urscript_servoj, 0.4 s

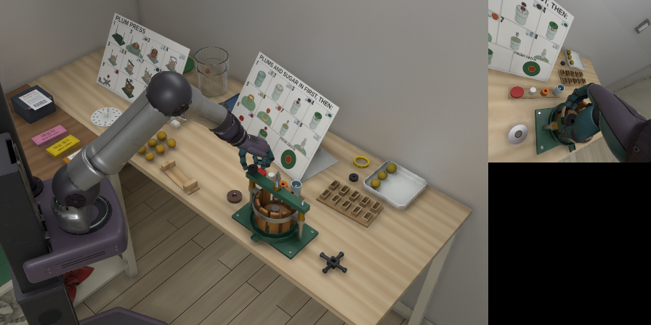R joints 16 44 38 105 85 -37 -78, 590 81 193, -1 0 -100, 97 -26 -1, 38, tips 12 18 124, 23 71 126, 6 71 125, -10 41 65, -22 40 58. Torso joints 746. Base. Camera 7 -1048 1391, 32 66 -68, 90 -43 1
servoj([0.2859, 0.7762, 0.6665, 1.8277, 1.4860, -0.6439, -1.3661])
rq_move(154)
set_thumb([0.012, 0.018, 0.124])
set_index([0.023, 0.071, 0.126])
set_middle([0.006, 0.071, 0.125])
set_ring([-0.010, 0.041, 0.065])
set_little([-0.022, 0.040, 0.058])
set_torso([0.746])
set_base([0.000, 0.000, 0.0000])

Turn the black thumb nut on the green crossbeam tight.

servoj([0.3246, 0.7104, 0.6572, 1.9498, 1.4067, -0.6103, -1.2590])
rq_move(168)
set_thumb([0.015, 0.022, 0.124])
set_index([0.024, 0.070, 0.125])
set_middle([0.006, 0.070, 0.126])
set_little([-0.021, 0.039, 0.059])
set_base([0.000, 0.000, 0.0005])
